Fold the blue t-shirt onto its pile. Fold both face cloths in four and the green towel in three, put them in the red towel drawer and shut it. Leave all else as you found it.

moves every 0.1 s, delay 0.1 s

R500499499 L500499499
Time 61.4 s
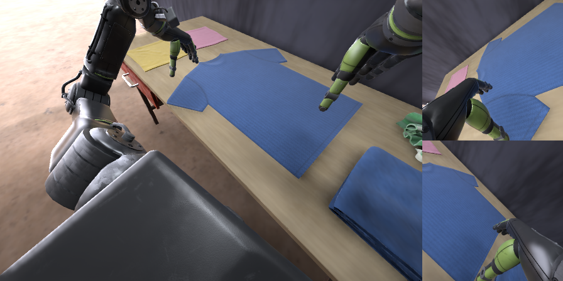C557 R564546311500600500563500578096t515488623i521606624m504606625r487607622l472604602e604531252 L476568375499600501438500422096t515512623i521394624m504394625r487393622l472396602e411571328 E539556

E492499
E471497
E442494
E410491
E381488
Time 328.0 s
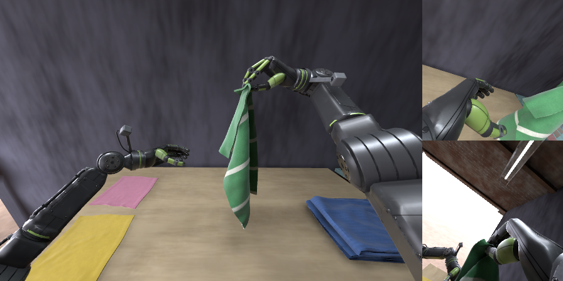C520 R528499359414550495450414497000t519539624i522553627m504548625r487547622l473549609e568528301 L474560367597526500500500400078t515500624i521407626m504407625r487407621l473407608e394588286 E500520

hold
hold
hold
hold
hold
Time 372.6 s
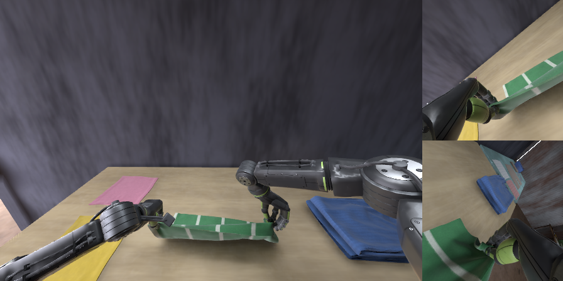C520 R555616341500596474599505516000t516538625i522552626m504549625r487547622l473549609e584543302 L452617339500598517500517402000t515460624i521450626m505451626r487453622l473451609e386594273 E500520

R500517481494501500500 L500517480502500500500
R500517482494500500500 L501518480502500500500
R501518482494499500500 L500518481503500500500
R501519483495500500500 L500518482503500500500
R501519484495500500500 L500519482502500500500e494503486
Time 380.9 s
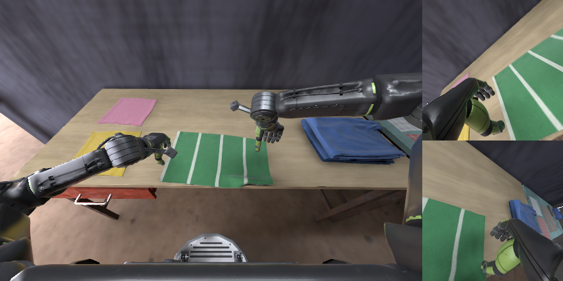C549 R549607341504598482556512582060t515509624i521584626m504585625r488585622l472587610e598531298 L455611332500599510493510401060t515491624i521416626m504416625r488415621l473413609e384584274 E500549

R486494505505483503500 L510490512497501500500
R486495505504483503500 L510491512497500500500
R486495505504483503500 L510490513498500500500
R487495505505483503500 L510490513498501500500
R487495505505483503500 L510490512497501500500
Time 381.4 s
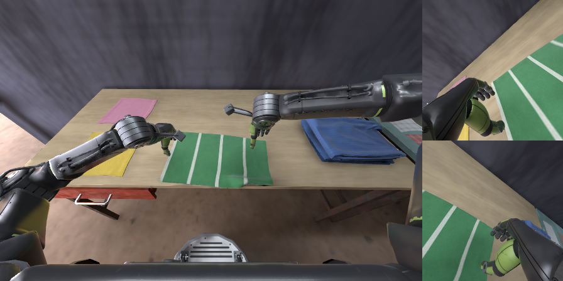C549 R541605345504600493525506597060t515509624i521584626m504585625r488585622l472587610e600531296 L461607340500600505492505400060t515491624i521416626m504416625r488415621l473413609e391584283 E500549

R486495505505484503500 L509491511497500500500
R488495504504486503500e504500497 L508492510498500500500
R490496503503487503500e502499497 L507492509498501500500
R492497503503490502500e503501498 L505494506
R495498501502494501500 L504495504
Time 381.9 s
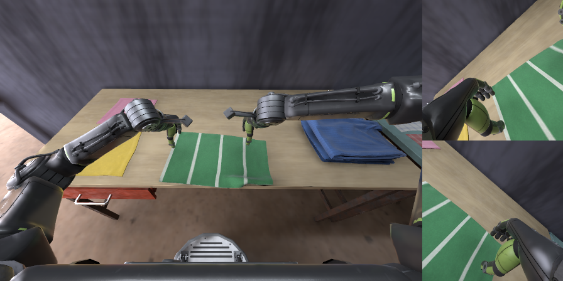C549 R535603347501600499503501600060t515509624i521584626m504585625r488585622l472587610e602531295 L464603345500600501491501400060t515491624i521416626m504416625r488415621l473413609e397582290 E500549

R498498500501497501500 L502497502500500500500
hold
hold
hold
B500504500
R500499499 B500510500
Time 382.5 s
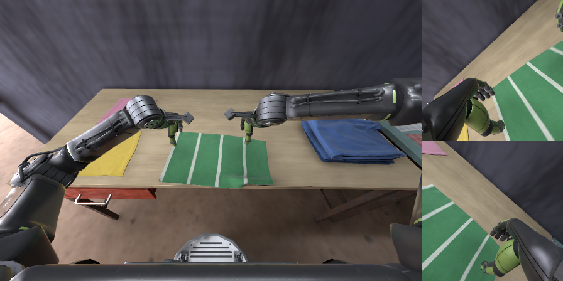C549 R534603348500600500500500600060t515509624i521584626m504585625r488585622l472587610e602532294 L464603345500600501491501400060t515491624i521416626m504416625r488415621l473413609e397582291 E500549

B500518500
B500525500
B500532500
B500538500
B501544500
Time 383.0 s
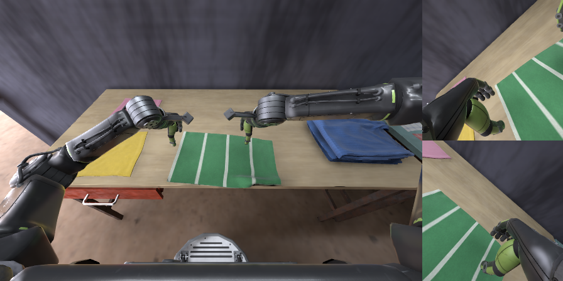C549 R534603348500600500500500600060t515509624i521584626m504585625r488585622l472587610e602532295 L464603345500600501491501400060t515491624i521416626m504416625r488415621l473413609e397582290 E500549

B501549499
B500554499
B500557500
B500561500
B500564500
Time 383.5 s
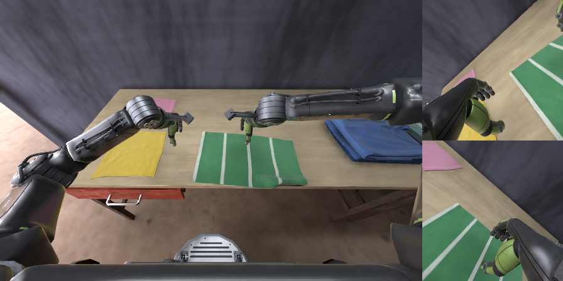C549 R534603348500600500500500600060t515509624i521584626m504585625r488585622l472587610e602532295 L464603345500600501491501400060t515491624i521416626m504416625r488415621l473413609e397582291 E500549

B500565500
B501566500
B501566499
B501565499
B500563500
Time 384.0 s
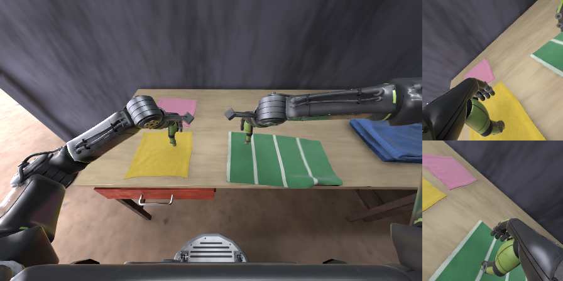C549 R535603348500600500500500600060t515509624i521584626m504585625r488585622l472587610e599532294 L465603345500600501491501400060t515491624i521416626m504416625r488415621l473413609e394582291 E500549

B500561500
B500558500
B501554499
B501550499
B500544500
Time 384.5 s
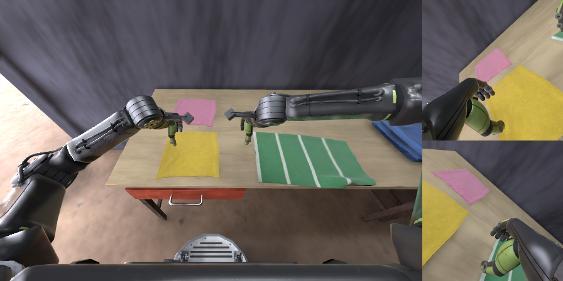C549 R535603348500600500500500600060t515509624i521584626m504585625r488585622l472587610e601532295 L465603345500600501491501400060t515491624i521416626m504416625r488415621l473413609e395582291 E500549

L502499499 B500538500
B500532500
B500525500
B500518500
B500511500
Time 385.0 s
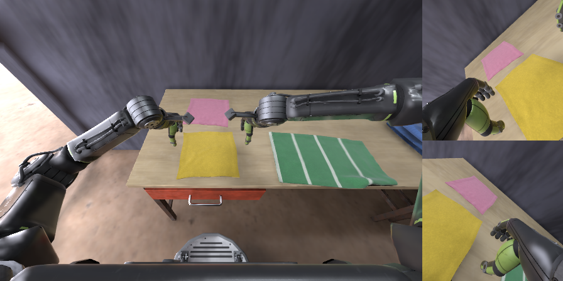C549 R535603348500600500500500600060t515509624i521584626m504585625r488585622l472587610e604532294 L465603345500600501491501400060t515491624i521416626m504416625r488415621l473413609e399582291 E500549

hold
hold
L502499499
R499503500 L502503500
R495507501 L502508501500499500500
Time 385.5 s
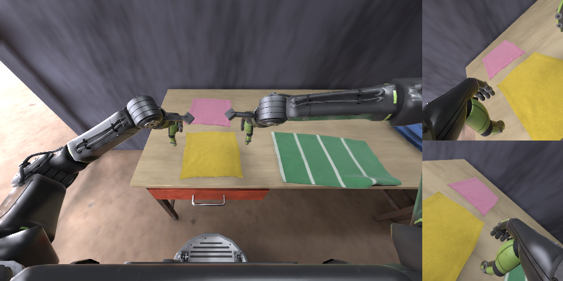C549 R534604348500600500500500600060t515509624i521584626m504585625r488585622l472587610e602532295 L465604346500600501491501400060t515491624i521416626m504416625r488415621l473413609e397582291 E500549

R494513502 L505513503500498500500
R494517504 L508517504500497500500
R493521505 L511521505500497500500
R492524505 L513524506500497500500
R491526504501499500500e488514511 L512526506500496500500
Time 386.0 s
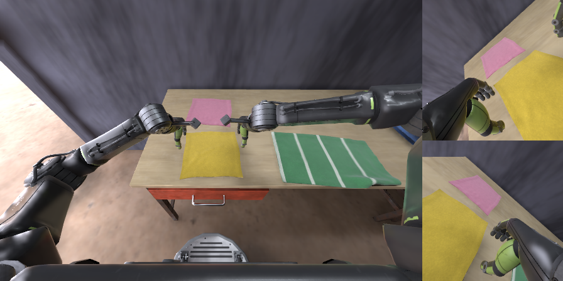C549 R531613350500600500500500600060t515509624i521584626m504585625r488585622l472587610e598538300 L469613348500600500496500400060t515491624i521416626m504416625r488415621l473413609e403588292 E500549

R491526504e489514510 L511526505500496500500
R493526504e490517509 L510527504
R494527503e491518508 L508525504501499500500
R496525501e493515506 L505523502
R497521501e493513505 L503519501
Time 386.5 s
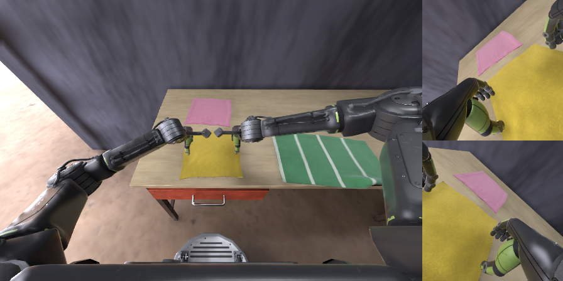C549 R528628353500600500499500600060t515509624i521584626m504585625r488585622l472587610e592547304 L474628351500600500500500400060t515491624i521416626m504416625r488415621l473413609e408594291 E500549

R498515500 L503514500
R499510499 L502508500
R500505499 L501504499
L500501499
hold
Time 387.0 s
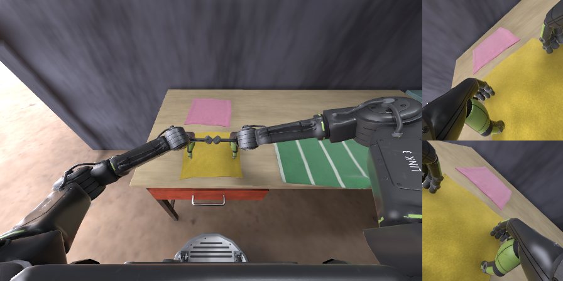C549 R527635353500600500500500600060t515509624i521584626m504585625r488585622l472587610e591551305 L475634352500600500500500400060t515491624i521416626m504416625r488415621l473413609e409596290 E500549

hold
hold
hold
R499499500 L499499499
L498499500
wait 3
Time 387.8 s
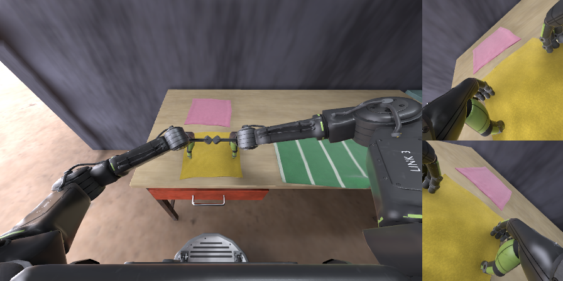C549 R527635353500600500500500600060t515509624i521584626m504585625r488585622l472587610e591551305 L475634352500600500500500400060t515491624i521416626m504416625r488415621l473413609e409596290 E500549

L501500499
R500501499 L500501499
R500503499 L500503498
R500504499 L500503499
R500503499 L500503499
R500503499 L500503499
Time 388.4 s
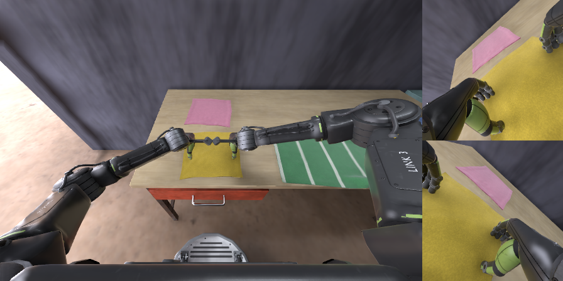C549 R527637353500600500500500600060t515509624i521584626m504585625r488585622l472587610e590552306 L475636352500600500500500400060t515491624i521416626m504416625r488415621l473413609e409597289 E500549

R500503499 L500503499
R500504499 L500503499
L500504499
Li500499500
hold
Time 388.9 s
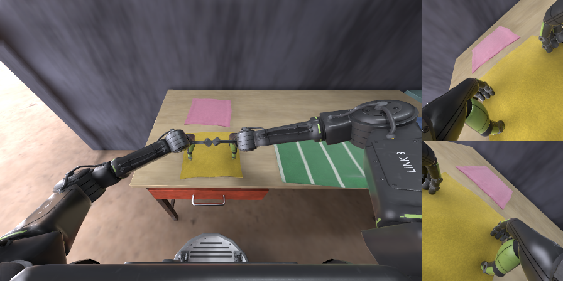C549 R527637354500600501500499600061t515509624i521584625m504584625r488585622l472587610e590553306 L475637353500600501500501400060t515491624i521416626m504416625r488415621l473413609e409598290 E500549

Rm501500501 Lt500499500
hold
Rt501501500
hold
Rt501505500i500495500m500495500r500495500l500496500 Lt500494500i500504500m500505500r500505500l500505500
Rt500505500 L500504499
Rm500495500r500495500 Li500505500r500505500
Rt500505500i500495500m500495500r500495500l500497499 Lt501495500i500505500m500505500r500505500l500504500
Ri500495500m500495500r500495500l500497500 Li500505500m500505500r500505500l500504500
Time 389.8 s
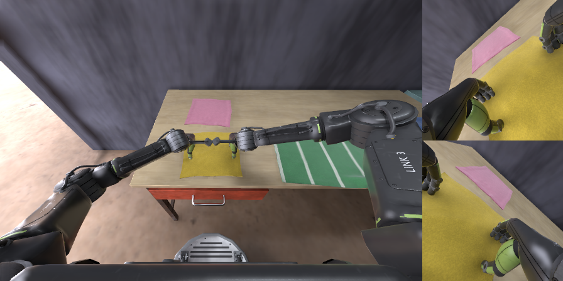C549 R526637354500600501500499600054t514511624i521580626m504580625r488579622l472582609e590553306 L475637353500600501500501400053t514488624i521420626m504420625r488421621l473419609e409598290 E500549

Rt501500500i500495500m500495500r500495500l500496500 Lt501495500i500505500m500505500r500505500l500504500
Ri500495500m500495500r500495500l500495500 Lt500495500i500505500m500505500r500505500l500504500
Ri500495500m500495500r500495500 Li500506500m500505500r500505500l500504500
Ri500494500m500495500r500495500l500496500 Lt500495500i500506500m500504500r500505500l500504500
R500504497499500500500i500494500m500495500r500495500l500495500 Lt501500500i500506500m500504500r500505500l500504500
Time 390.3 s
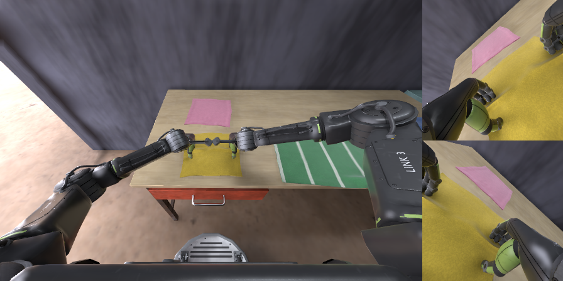C549 R526637354500600501500499600047t515511624i521573626m504572625r488570622l472574609e590553306 L475637353500600501500501400042t514484624i521427626m504427625r488430621l473426609e409598289 E500549

Ri500494500m500495500r500495500l500495500 Li500506499m500504500r500505500l500504500
Ri500494500m500495500r500495500l500495500 Li500506499m500504500r500504500l500504500
Ri500494500m500495500r500495500l500495500 Li500506500m500504500r500504500l500505500
Ri500493500m500495500r500495500l500495500 Lm500504500r500504500l500505500
Ri500493499m500495500r500495500l500494500 Li500504500m500504500r500504500l500505500
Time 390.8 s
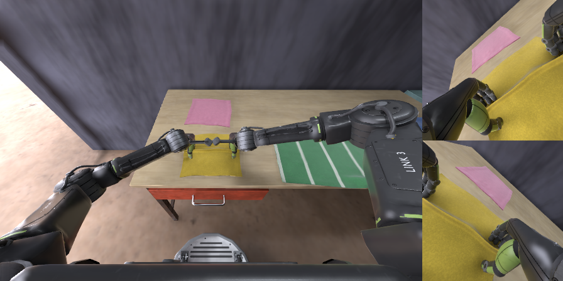C549 R526637354500600501499499600040t514511624i521567626m504566625r488563622l472567609e590553306 L475637353500600501500501400036t515485624i521433626m504433625r488436621l473433609e409598289 E500549

Ri500493499m500495500r500495500l501494500 Li500506500m500504501r500504500l500505500
Ri500493500m500495500r500495500l501494500 Li500506500m500504501r500505500l500505500
Rm500495500r500495500l500494500 Li500506500m500504500r500505500l500505500
Ri500495500m500495500r500495500l500495500 Li500507500m500505500r500505500l500506500
Ri500493499m500495500r500495500l500495500 Li500507499m500505500r500505500l500506500
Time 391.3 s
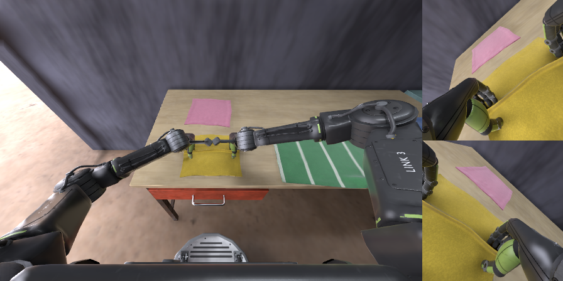C549 R526637354500600501500499600031t515511624i521558626m504557625r488554622l472557609e590553306 L475637353500600501500501400029t515485624i521441626m504440625r488444622l472442609e409598289 E500549

Ri500493499m500495500r500495500l500494500 Li500507499m500505500r500505500l500506500
Ri500494500m500495500r500495500l500494500 Li500507499m500505500r500505500l500506500
Ri500495500m500495500r500495500l500495500 Lm500505500r500505500l500506500
Ri500494499m500495500 Li500506499m500505500r500505500
Rm500495500 Lt500501500i500505499m500505500
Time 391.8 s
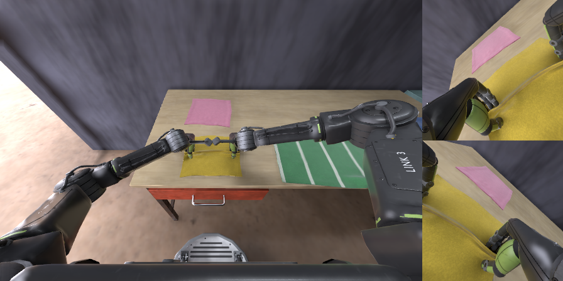C549 R526637354500600501500499600023t515511624i521550625m504550625r488547622l472550610e590553306 L475637353500600501500501400021t515485624i521449625m504447625r488451622l472450610e409598289 E500549

Rt501515499i500496498m500499499 Li500504499m500504500
R501504498t502528496i499490496m500497498 L499505497i500503499m500504500
Rt503539490i498485493m500494496 Lt501487499m500500499
Rt504535488i498485492m501492496 L499504498t502474495i499508496m500503498
Rt504534487m501491496 Lt503462490i498514494m501506497
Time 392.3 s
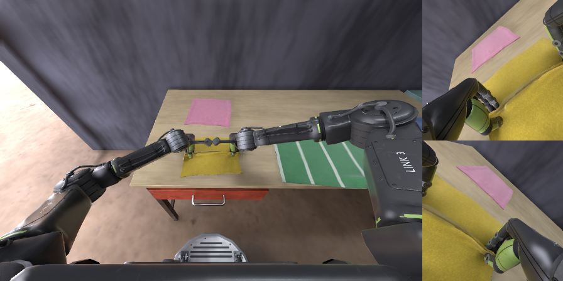C549 R526638354500600500499500600004t515526623i521543623m504546623r488546622l472549609e590553306 L475637353500600501500501400008t515476624i521453624m504452624r488453622l472451610e409598290 E500549

R501504499 Lt503465488i498516493m501508497
Rt503533488m499492497 L499504499t503468488i498517492m501509497
Lt503467487m500510496
Lt503466487
Rt503534487 Lt503466486i498516491
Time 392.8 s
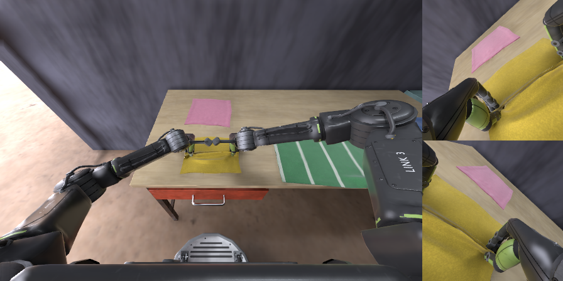C549 R526638354500600500499500600003t515527624i521545624m505545624r488546622l472549609e590553307 L475637353500600501500501400002t516471624i520454624m507454625r488453622l472451610e409598290 E500549

R501504499
L499504499
hold
hold
hold
hold
hold
hold
R501503499
hold
R501504499
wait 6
R501500499 L500500499
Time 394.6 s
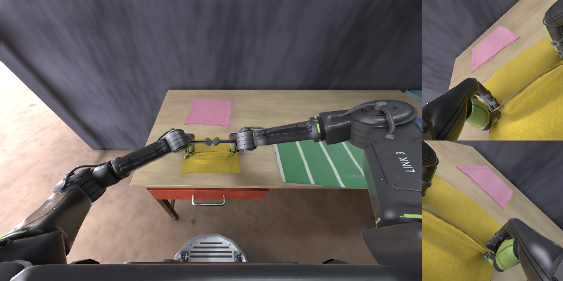C549 R526638354500600500499500600002t515528624i521545624m505545625r488546622l472549609e590553307 L475637353500600501500501400002t516471624i521454624m507454625r488453622l472451610e409598290 E500549

R502496499 L499496499
R502491499 L499490500
R501484499m500492495 L499484500500499500500i497518491
R501479499 L499479500
R501476499 L499476500
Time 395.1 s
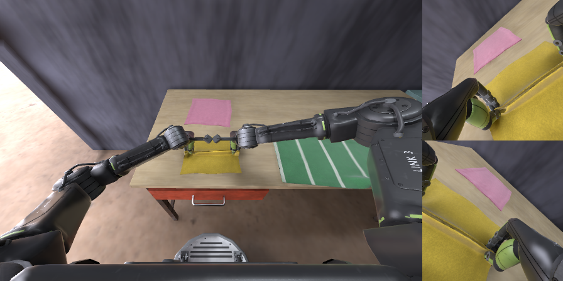C549 R527630353500600500500500600002t515529624i521546624m504546624r488546622l472549609e592549305 L475630352500600500501500400000t516469623i521454624m507454625r488453622l472451610e409596290 E500549

R501476500 L499476502499500501500
R501476502e502483497 L499476503t503468486
R501476504 L499476505500500500500
R501477505 L499476505
R502477506 L498476506
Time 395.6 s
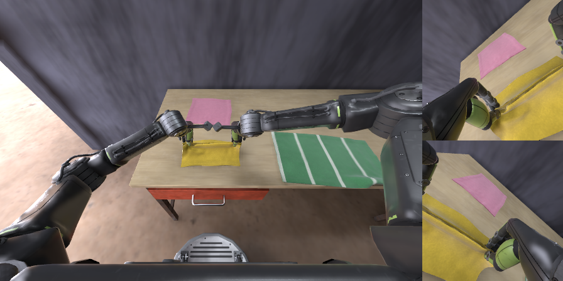C549 R527618355500600500499500600002t516529624i521546624m504546624r488546622l472549609e593541303 L475617355500600500501500400000t516469624i522454624m507454625r488453622l472451610e410590295 E500549

R502478508 L498478508e502486508
R501480511 L499481510501500500500
R501483513502500500500 L499483513502500500500
R501486516504500500500 L498486516503500500500
R501488518504500500500 L498488518504500501500
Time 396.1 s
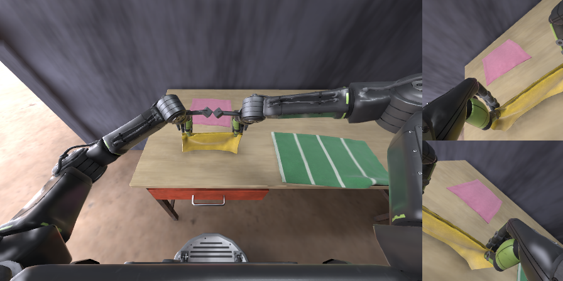C549 R527609362499600503500497600002t516529624i521546624m504546624r488546622l472549609e593537302 L474608361500600502501502400000t516469623i522453624m507454625r488453622l472451610e412585299 E500549

R501490517504500499500 L499490517504500501500
R501492514504500499500 L499492514504500500500
R501494511503500500500 L498494511503500500500
R501495508e497498501 L498496507502500500500
R501497504501500500500e497498501 L499497504
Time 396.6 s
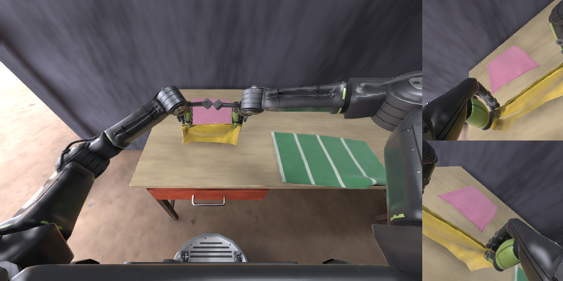C549 R527605369500600508499492600002t516529624i521546624m504546625r488546622l472549609e591536303 L474604369500600507501507400000t516469623i522453624m508454625r488453622l472451610e414583301 E500549

hold
hold
L498500499
hold
hold
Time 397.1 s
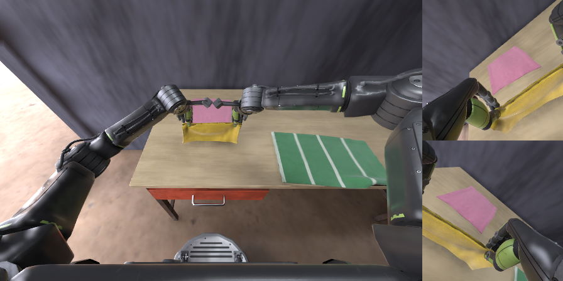C549 R527605370499600508500492600002t516529624i521546624m504546625r488546622l472549609e591536303 L474604369500600508501508400000t516469623i522453624m508454625r488453622l472451610e414583301 E500549

hold
hold
hold
hold
hold
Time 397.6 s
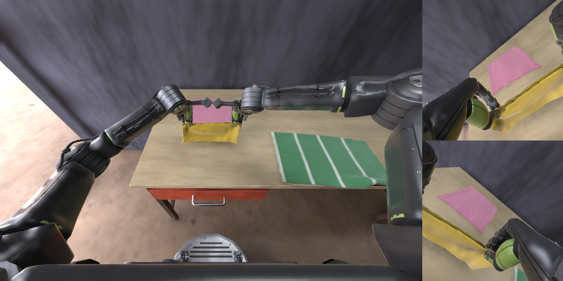C549 R527605369499600508500492600002t516529624i521546624m504546625r488546622l472549609e591536303 L474604369500600508501508400000t516469623i522453624m508454625r488453622l472451610e414583301 E500549

hold
hold
hold
hold
hold
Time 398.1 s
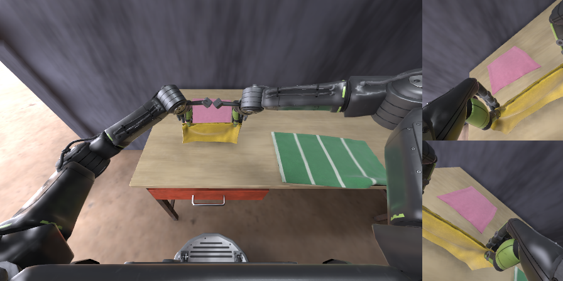C549 R527605369499600508500492600002t516529624i521546624m504546625r488546622l472549609e591536303 L474604369500600508501508400000t516469623i522453624m508454625r488453622l472451610e414583301 E500549

hold
hold
hold
hold
hold
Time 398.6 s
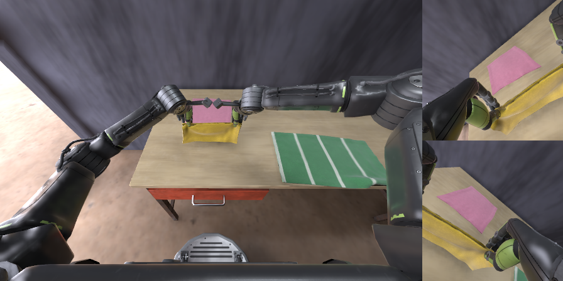C549 R527605369499600508500492600002t516529624i521546624m504546625r488546622l472549609e591536303 L474604369500600508501508400000t516469623i522453624m508454625r488453622l472451610e414583301 E500549

hold
hold
hold
hold
hold
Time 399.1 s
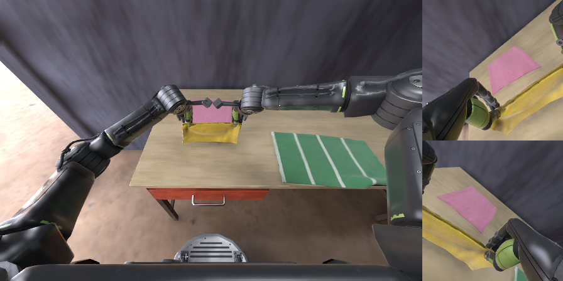C549 R527605369499600508500492600002t516529624i521546624m504546625r488546622l472549609e591536303 L474604369500600508501508400000t516469623i522453624m508454625r488453622l472451610e414583301 E500549

R501500501503500500500 L499500501503500501500
R500501502505500500500 L499501502506500501500
R500502503507500500500 L499502503508500500500
R500503504510500499500 L499503504510500500500
R501504505513500499500 L499504506513500500500
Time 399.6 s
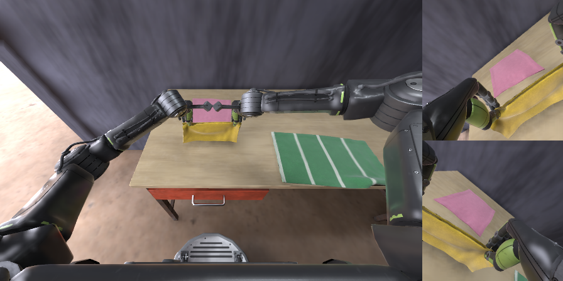C549 R527606372500598519500481598002t516530624i521546624m504546625r488546622l472549609e591538304 L474605371500598519501519402000t516469623i522453624m508454625r488453622l472451610e413585299 E500549

R500505505514500500500 L499506505515500501500
R500507501513500500500e500513502 L499508501514500501500
R500509496512500500500 L499508496512501500500
R500510489510500500500 L500509490510501500500
R500511484508500500500 L500511485508500500500e492510488
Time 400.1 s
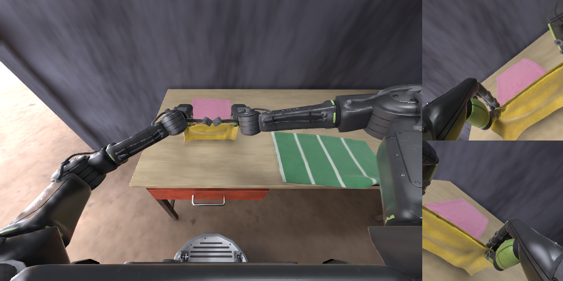C549 R527610372500591540500460591002t516530624i521547625m504547625r488546622l472549609e592545304 L475609372500591541500541409000t516468623i522453625m508453626r488453622l472451610e409592293 E500549

R500512482507500500500 L499512481507500500500
R500512480505500500500 L499512480505500500500
R500511479503500500500t503531487 L500512480503500500500
R500510480502500500500e503509499 L500511480502500500500
R501510480502500500500e501507500 L500510480502500500500
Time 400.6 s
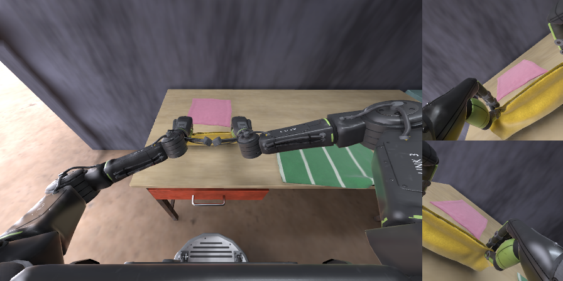C549 R527616362500588548500452588002t516531624i521547625m504547625r488546622l472549609e594552304 L475615362500587548500548413000t516468623i522453625m508453626r488453622l472451610e405597287 E500549

R501510480502500500500e500509499 L499510479502500501500
R500510480e502510499 L499510479
R500511480501500500500e500509500 L500510480501500500500
R501511480 L500510481
R500511480 L499512480
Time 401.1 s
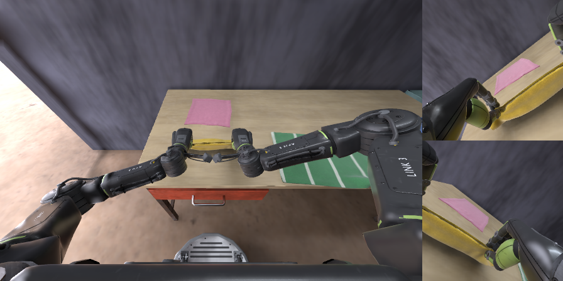C549 R527623351500586550500450586002t516531624i521547625m504547625r488546622l472549609e594558303 L475622350500586551500551414000t516468623i522453625m508453626r488453622l472451610e403602280 E500549

R500510480 L499510480
R501510480 L500510480e497505492
R501511480 L500511481e497505493
R500511481 L500511481e498506491
R500511481 L500511480e498506489
